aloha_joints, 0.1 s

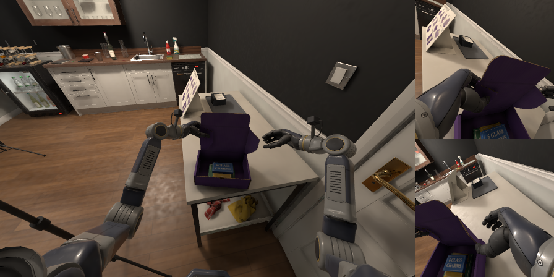R joints 42 42 -25 88 62 -79 34, 589 -231 186, 14 82 -55, 97 -23 -9, 48, tips 14 15 124, 21 79 126, 4 78 125, -13 79 122, -27 81 109. L joints 16 45 -25 77 59 -64 34, 632 28 182, -1 -87 -50, -100 1 2, 3, tips 14 -38 123, 20 -56 125, 4 -56 124, -12 -56 122, -27 -56 109. Torso joints 542. Base. Head 3 40. Camera 119 4 593, 76 4 -65, 5 -100 0
[0.282, 0.787, -0.435, 1.350, 1.022, -1.112, 0.601, 0.03, 0.014, -0.038, 0.123, 0.020, -0.056, 0.125, 0.004, -0.056, 0.124, -0.012, -0.056, 0.122, -0.027, -0.056, 0.109, 0.739, 0.738, -0.430, 1.534, 1.074, -1.383, 0.600, 0.50, 0.014, 0.015, 0.124, 0.021, 0.079, 0.126, 0.004, 0.078, 0.125, -0.013, 0.079, 0.122, -0.027, 0.081, 0.109, 0.542, 0.000, 0.000, 0.000, 0.051, 0.701]

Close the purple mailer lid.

[0.282, 0.787, -0.436, 1.351, 1.020, -1.113, 0.604, 0.00, 0.019, -0.070, 0.106, 0.020, -0.035, 0.115, 0.004, -0.045, 0.118, -0.012, -0.054, 0.121, -0.027, -0.055, 0.109, 0.707, 0.838, -0.411, 1.324, 1.223, -1.441, 0.420, 0.50, 0.015, 0.016, 0.124, 0.021, 0.079, 0.126, 0.004, 0.078, 0.125, -0.013, 0.079, 0.122, -0.028, 0.080, 0.109, 0.542, 0.000, 0.000, 0.000, 0.051, 0.701]
